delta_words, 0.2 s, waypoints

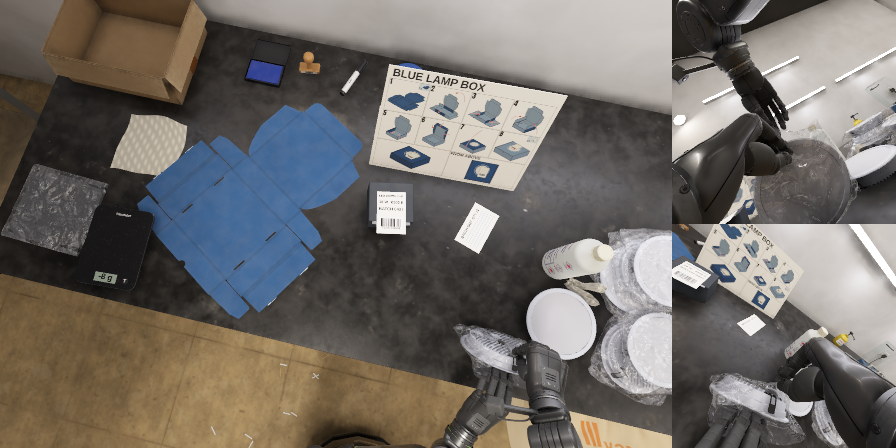R 394 906 -74, 5 99 13, 35 -14 93, 0, tips 12 44 124, 22 49 125, 6 52 128, -12 47 122, -28 49 109. L 383 968 -129, 54 41 73, -24 91 -33, 0, tips 14 -45 124, 20 -53 126, 3 -47 126, -12 -47 122, -27 -49 109. Base. Camera 1113, 0 97 23, 100 0 0

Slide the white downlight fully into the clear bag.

R left 2 near 7 tipaway 0t507529485i497482491m499486493l500501500 L left 2 down 1 near 5t505472486i499518492m502509495r500499500l500500500 B500500500
